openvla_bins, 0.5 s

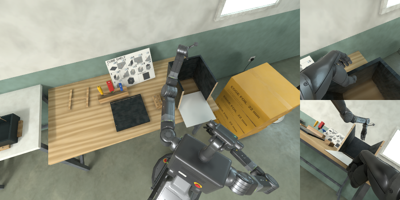R 457 230 1316, -45 -14 88, -37 -87 -33, 0, tips 21 44 80, 18 48 125, 6 43 75, -10 40 66, -23 39 60. L 300 -366 1308, 43 38 82, 22 84 -50, 43, tips 15 -18 124, 21 -76 126, 4 -76 125, -13 -76 122, -27 -78 109. Base. Camera 2033, -2 -51 -86

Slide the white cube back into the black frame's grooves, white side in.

128 128 128 128 128 128 0 128 128 128 128 128 128 128 128 128 128 128 128 128 128 128 128 149 165 128 128 128 111 128 127 128 128 128 128 128 128 128 128 128 128 128 128 128 128 128 128
